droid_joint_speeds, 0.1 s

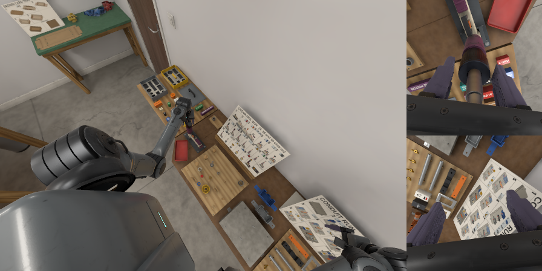R joints 19 10 9 93 16 -114 21, 510 -392 389, 0 0 -100, 74 67 0, 94. L joints 4 2 35 88 -1 -92 27, 383 485 226, 0 0 -100, -87 48 0, 58. Torso joints 746. Base. Camera 195 48 1054, 24 33 -91, 81 -59 0

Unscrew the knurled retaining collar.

[0.00, 0.00, 0.00, 0.00, 0.00, 0.00, 0.00, 0.00, 0.03, 0.01, 0.17, -0.05, -0.82, 0.01, -1.13, 0.38, 0.000, 0.000, 0.000, 0.00]
